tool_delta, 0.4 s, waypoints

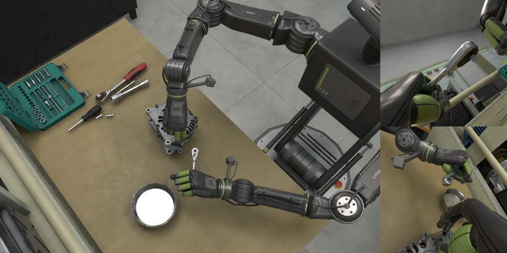R -38 1073 559, -2 100 0, -5 0 -100, 20, tips 15 30 124, 23 65 125, 6 64 125, -10 40 64, -22 40 57. L -65 1055 372, -94 34 -4, 34 94 -7, 0, tips 26 -67 106, 21 -44 62, 5 -40 64, -10 -36 59, -18 -33 50. Camera 1968, -1 88 47, 100 1 0

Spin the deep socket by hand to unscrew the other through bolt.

R502500499500501579499t500501500i500500501m500500500r500500501l501499502 L500499500500500500500t501483485i499505500m500500499r499498498l502497499
